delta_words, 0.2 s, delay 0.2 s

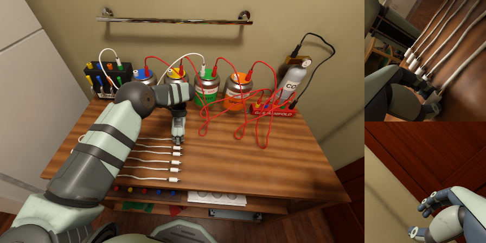R 642 283 228, 36 -15 92, 92 -9 -38, 26, tips 12 20 104, 20 59 105, 5 58 105, -8 34 55. L -23 569 374, 5 100 0, 5 0 100, 14, tips 13 -23 104, 21 -50 107, 5 -50 105, -8 -34 55. Base. Head 13 50. Camera 583, 0 77 64, 100 0 0

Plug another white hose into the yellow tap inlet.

R away 1 tipaway 0 close 1t500500500i500500500r500500500 L left 1 down 2 away 3 tipaway 1 close 14t502478493i497514494m499510496r500500497 B500500500 E499500
